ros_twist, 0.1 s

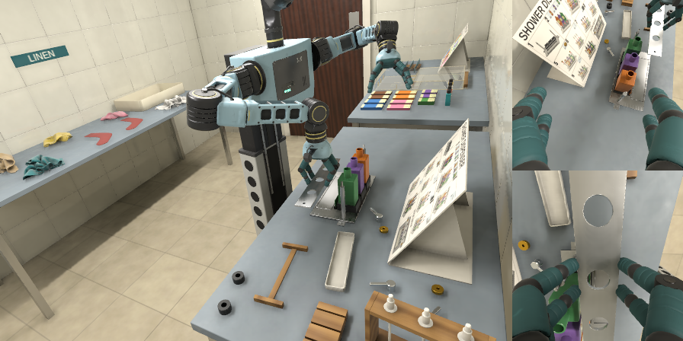R 370 -226 167, 0 -1 -100, -96 -29 0, 42, tips 19 -28 130, 19 30 131, -19 30 131, -19 -28 131. L 390 198 340, 33 -55 -77, -86 -51 0, 112, tips 19 66 131, 19 -67 131, -19 -66 131, -19 66 131. Base. Camera 911 -934 686, -68 57 -46, 70 69 -17

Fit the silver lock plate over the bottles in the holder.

right_twist: {linear: {x: -0.042, y: 0.236, z: 0.055}, angular: {x: -0.01, y: 0.02, z: -0.07}}
right_gripper: {position: 0.027}
right_thumb: {thumb_x: 0.000, thumb_y: 0.000, thumb_z: 0.000}
right_index: {index_x: 0.000, index_y: 0.000, index_z: 0.000}
right_middle: {middle_x: 0.000, middle_y: 0.000, middle_z: 0.000}
right_ring: {ring_x: 0.000, ring_y: 0.000, ring_z: 0.000}
left_twist: {linear: {x: 0.000, y: 0.000, z: 0.000}, angular: {x: 0.00, y: 0.00, z: 0.00}}
left_gripper: {position: 0.111}
left_thumb: {thumb_x: 0.000, thumb_y: 0.000, thumb_z: 0.000}
left_index: {index_x: 0.000, index_y: 0.000, index_z: 0.000}
left_middle: {middle_x: 0.000, middle_y: 0.000, middle_z: 0.000}
left_ring: {ring_x: 0.000, ring_y: 0.000, ring_z: 0.000}
cmd_vel: {linear: {x: 0.000, y: 0.000}, angular: {z: 0.00}}
